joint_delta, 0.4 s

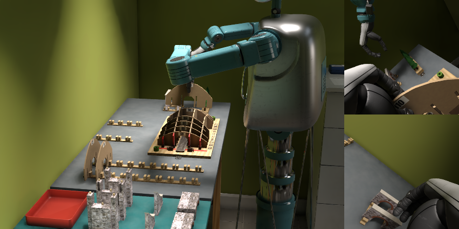R joints 73 73 -77 111 56 -57 46, 501 -358 194, 0 0 -100, 100 1 0, 26, tips 15 27 124, 24 67 126, 7 67 126. L joints 78 24 -84 103 75 -51 0, 421 -48 196, 2 -7 -100, -21 98 -8, 0, tips 16 -38 124, 24 -53 126, 7 -53 125. Torso joints 368. Base. Camera -295 2091 817, 33 -89 -31, -94 -35 0

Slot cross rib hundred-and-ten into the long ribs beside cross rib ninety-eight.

R500500500500500500500501t500500500i500500500m500500500 L492503505486526507472500t499491497i499506498m499505498 B500500500
